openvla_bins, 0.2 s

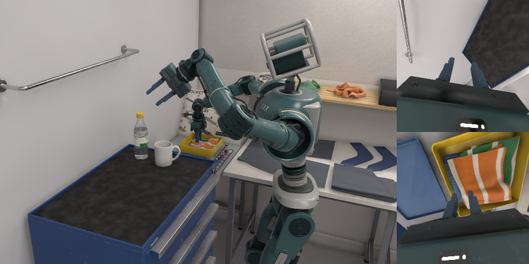R 1 41 2268, 1 89 45, 41 -42 81, 25. L -151 -121 1382, -78 55 30, 62 75 23, 40. Base. Camera 973, 2 -93 -37

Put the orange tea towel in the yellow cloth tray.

131 121 129 124 127 129 73 128 128 128 128 128 128 93 128 128 128
